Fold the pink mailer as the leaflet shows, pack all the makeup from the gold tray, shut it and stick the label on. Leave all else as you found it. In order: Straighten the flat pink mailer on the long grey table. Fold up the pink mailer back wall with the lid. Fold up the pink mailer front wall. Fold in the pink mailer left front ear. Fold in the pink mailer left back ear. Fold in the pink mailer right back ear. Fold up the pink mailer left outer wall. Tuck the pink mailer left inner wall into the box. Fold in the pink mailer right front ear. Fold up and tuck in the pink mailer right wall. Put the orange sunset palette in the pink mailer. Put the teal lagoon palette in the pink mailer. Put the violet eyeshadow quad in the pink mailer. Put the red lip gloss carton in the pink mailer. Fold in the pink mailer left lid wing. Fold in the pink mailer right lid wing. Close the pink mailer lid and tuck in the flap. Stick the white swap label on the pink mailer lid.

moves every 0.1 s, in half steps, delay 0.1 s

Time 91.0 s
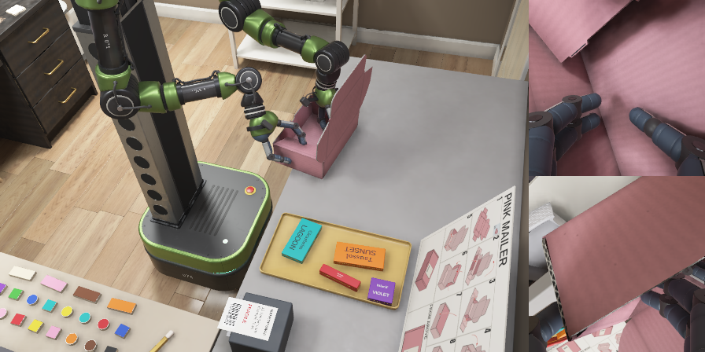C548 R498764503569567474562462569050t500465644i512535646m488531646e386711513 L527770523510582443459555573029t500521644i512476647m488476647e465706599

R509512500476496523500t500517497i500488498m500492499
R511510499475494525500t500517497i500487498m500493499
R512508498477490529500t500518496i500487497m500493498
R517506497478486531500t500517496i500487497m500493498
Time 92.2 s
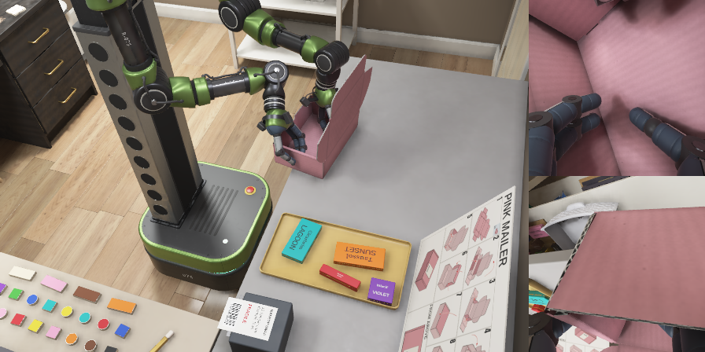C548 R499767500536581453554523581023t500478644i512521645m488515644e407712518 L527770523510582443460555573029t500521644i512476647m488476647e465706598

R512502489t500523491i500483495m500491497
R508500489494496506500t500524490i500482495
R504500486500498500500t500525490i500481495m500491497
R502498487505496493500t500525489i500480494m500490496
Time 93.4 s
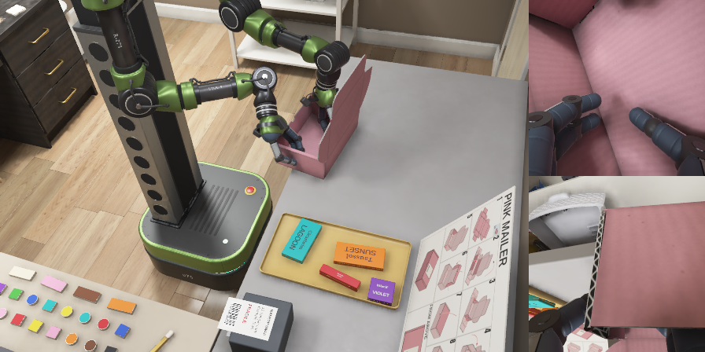C548 R499767497551578463552507585004t500489642i512510644m488509644e397712515 L527770523510582443459555573029t500521644i512476647m488476647e465706598

Ri500485493
hold
Ri500486494m500480489
Rt500520490i500489495m500485492 L493526504
Rt500515494i500493498m500489495 L504508495
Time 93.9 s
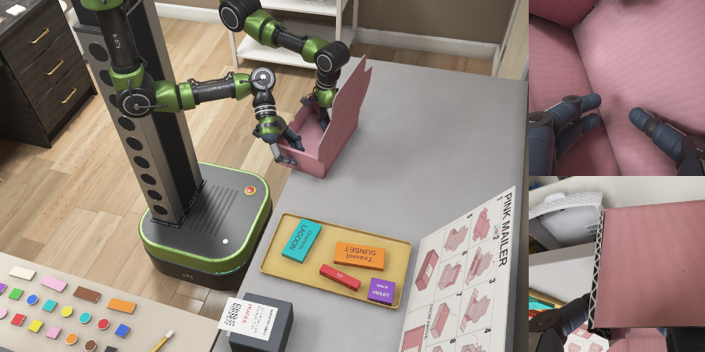C548 R499767497552577463552505585003t500489642i512510644m488509644e396712515 L527770523510582443459555573029t500521644i512476647m488476647e465706598

Rt500512496i500495498m500490495 L510484490498502501500
Rt500509497i500497499 L506458490496508497500t500535502
Rt500508497i500498499m500491495 L497444495493516495500t500527501
Rt500506498i500499499 L486442496487526489500t500495499i500503499m500501500
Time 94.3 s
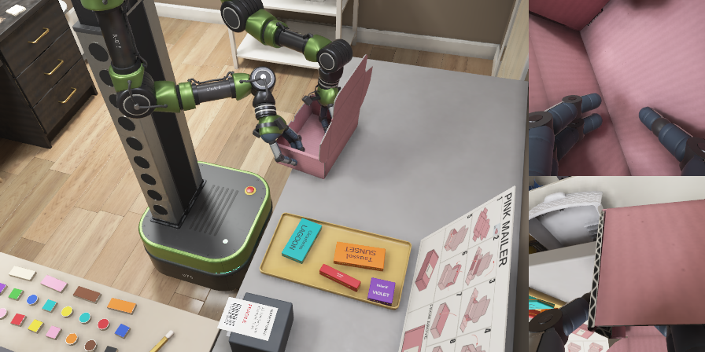C548 R499767497552577463552505585005t500489643i512511645m488510644e396712515 L528767521509582443460555573042t500537647i512476647m488478646e466706597

Rt500505499i500499500m500491496 L478448494481534486500t500473496i500506498m500505498
Ri500498500m500490496 L473456492479540482500t500466495i500509498m500508498
R497500502 L474462490479542482500t500507499i500498501m500498501
L475466491479542482500t500510501
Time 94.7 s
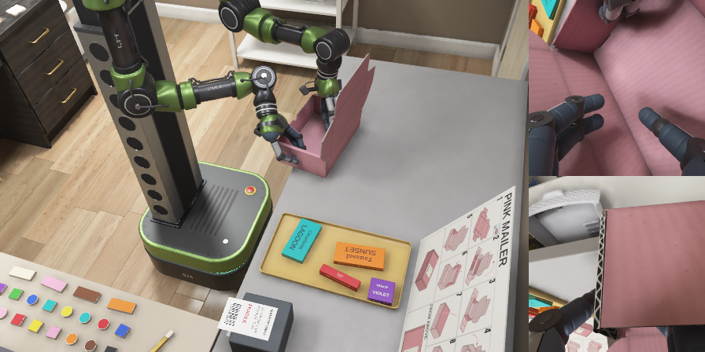C548 R500766498553577463552505585006t500489643i512512645m488511644e396712515 L526758520504576435476563573029t500527645i512480645m488481645e463707600

Ri500497499 L477466492479542482500t500501501i500495501
L477468492479540482500
Rm500490495 L477468492478540480500t500495500
L476470486478540480500t500495500
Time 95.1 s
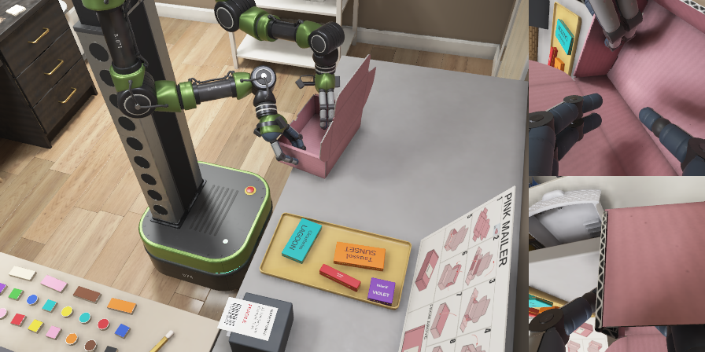C548 R500766498553577463552505585005t500489644i512512646m488511645e396712515 L522753518495568427499573568035t500529646i512477646m488477647e460709603

L477472479477540479500t500498499i500502500m500503499
L478476469476538477500t500499500i500500501m500501500
L477478460475534475500t500498499i500501500m500502499
L479480454474532474500t500496499i500503499m500504499
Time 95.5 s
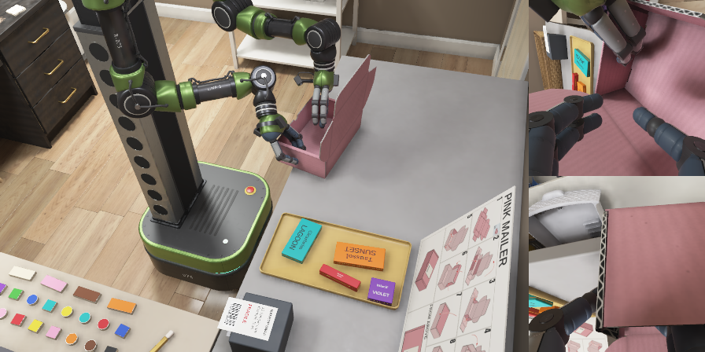C548 R500766498553577463552505585005t500489644i512512646m488510644e396712515 L518748515485560421522580556031t500525645i512478646m488478647e457709605

L479482450474532474500t500497500i500501500m500501500
L478484448474532474500t500498500i500502500m500502500
L476488440475530475500t500501501i500500501m500499501
L470494425474526478500t500500501m500499500
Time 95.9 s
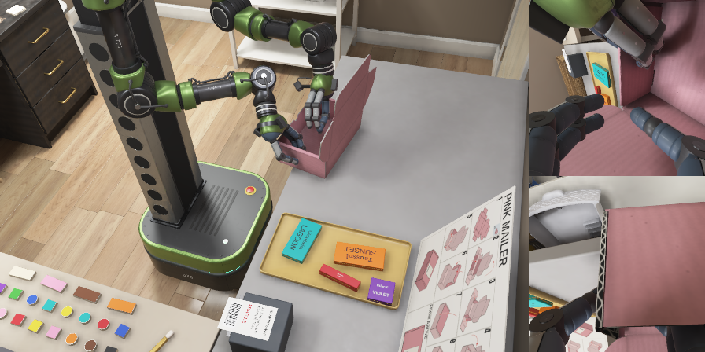C548 R500766498553577463552505585005t500489644i512512646m488510644e396712515 L515745507478551417542582539026t500523645i512479646m488480646e456710605

Rt500505499i500498500 L465504417479520482500
L471520427483514486500t500499500m500499500
L479528450488508491500
Ri500497499 L488524475
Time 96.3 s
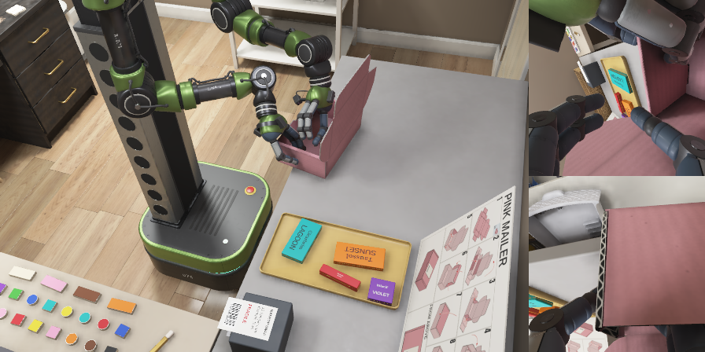C548 R500766498553577463552505585006t500489644i512512646m488510644e396712515 L510745494473543414555580522027t500523646i512479647m488479646e457709602

hold
hold
Rt500504499i500499500m500492497
Rt500503499m500494498
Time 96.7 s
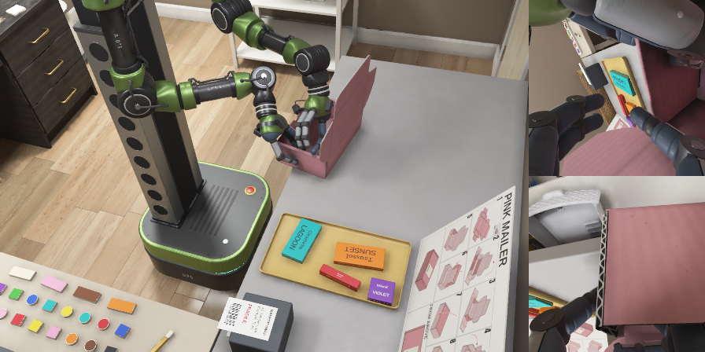C548 R500766498553577463552505585006t500489644i512512646m488510644e396712515 L509748491472541413557580519026t500522645i512479647m488479646e457709601

hold
Ri500499500
R498498501t500504499m500493497
R497496502
hold
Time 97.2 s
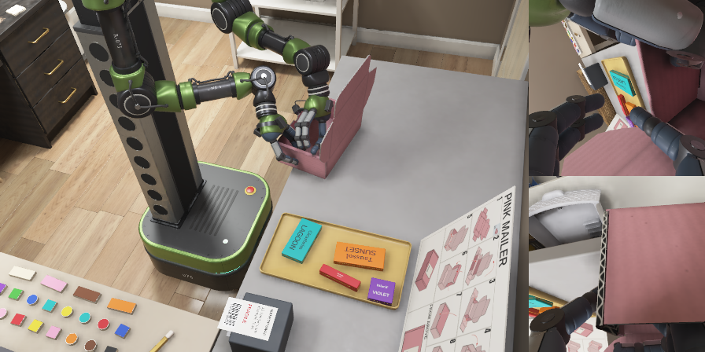C548 R500766498553577463552505585006t500489645i512513647m488511645e396712515 L509748491472541413557580519026t500522645i512479647m488479646e457709601

hold
hold
L503502501500504500500
L508508502500506500500
L510516501
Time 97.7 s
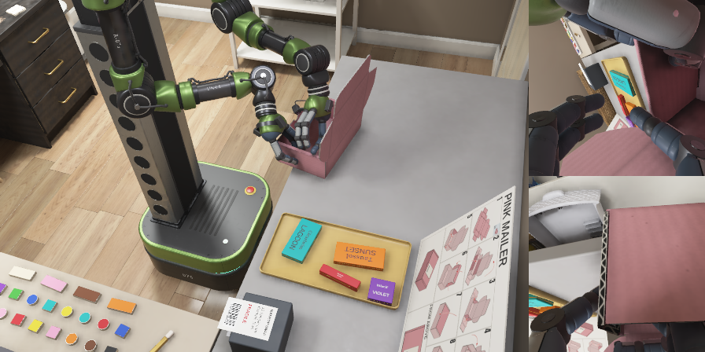C548 R499766498553577463552505585006t500489645i512513647m488511645e396712515 L509748491472541413557580519026t500522645i512479647m488479646e457709601

L505526502
L499534503
L492544507
R498498501 L491550508t500506502
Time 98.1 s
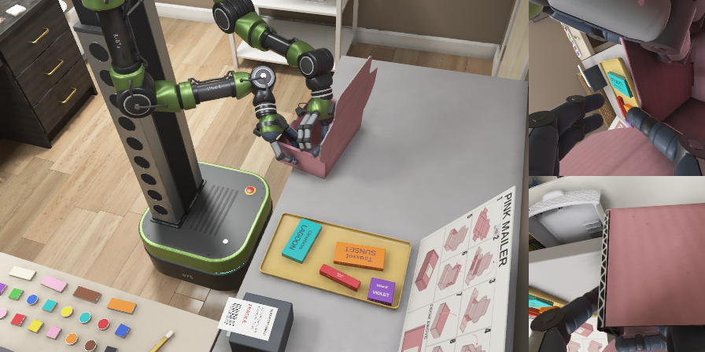C548 R499766498553577463552505585006t500488645i512513647m488511645e396712515 L510752491470540414558580517020t500516643i512479647m488479646e459708600

L490554506t500510503
L488550507t500516505
Lt500521507
Ri500498499m500493497 Lt500527509
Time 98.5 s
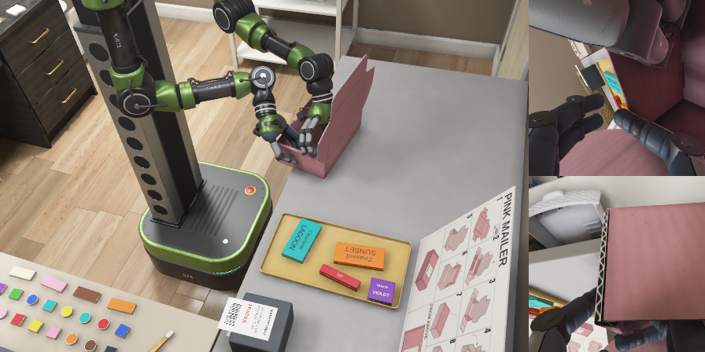C548 R499766498553577463552505585006t500488645i512513647m488510645e396712515 L511755491471539413559579516008t500504638i512479647m488479646e459708599

Lt500530510
Lt500534510
Rt500505498 Lt500537510
Lt500541510
